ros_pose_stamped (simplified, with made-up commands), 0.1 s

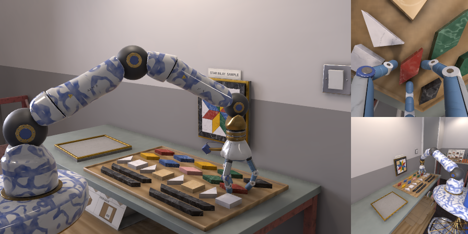R 566 -307 23, 0 0 -100, 99 13 0, 55, tips 0 -36 147, 30 18 146, -31 18 146. Base. Camera -317 -994 491, 66 72 -22, 73 -68 -2
pose: {position: {x: 0.5658, y: -0.3067, z: 0.0233}, orientation: {x: 0.658, y: 0.753, z: -0.001, w: 0.002}}
gripper: {position: 0.0552}
thumb: {thumb_x: 0.0000, thumb_y: -0.0361, thumb_z: 0.1466}
index: {index_x: 0.0300, index_y: 0.0177, index_z: 0.1461}
middle: {middle_x: -0.0310, middle_y: 0.0180, middle_z: 0.1463}
base: {forward: 0.0000, left: 0.0000, turn_left: 0.000}

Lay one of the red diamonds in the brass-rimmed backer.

pose: {position: {x: 0.5660, y: -0.3063, z: 0.0228}, orientation: {x: 0.658, y: 0.753, z: -0.001, w: 0.002}}
gripper: {position: 0.0524}
thumb: {thumb_x: 0.0000, thumb_y: -0.0331, thumb_z: 0.1466}
index: {index_x: 0.0290, index_y: 0.0167, index_z: 0.1471}
middle: {middle_x: -0.0290, middle_y: 0.0170, middle_z: 0.1463}
base: {forward: -0.0002, left: 0.0001, turn_left: 0.000}
